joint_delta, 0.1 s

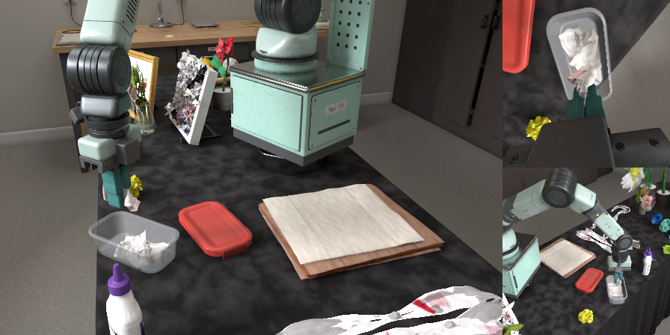R joints 7 54 25 95 -33 38 -73, 511 64 112, 0 0 -100, 95 31 0, 6. Camera 798 709 506, -61 -65 -45, -73 68 0

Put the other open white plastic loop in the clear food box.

R494528486493489477504499
